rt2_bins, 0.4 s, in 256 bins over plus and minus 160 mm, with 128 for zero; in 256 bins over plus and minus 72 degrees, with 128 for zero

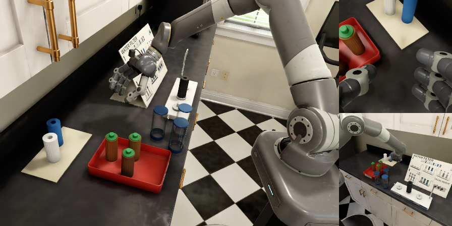R 588 -351 1094, 54 40 -74, 59 -81 -1, 56, tips 0 -40 176, 30 38 178, 0 39 178, -30 38 178. Camera 518 470 1640, -12 -79 -60, -99 4 14

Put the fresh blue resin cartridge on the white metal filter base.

0 195 163 120 129 126 142 161 128 128 128 128 128 128 128 128 128 128 128 128
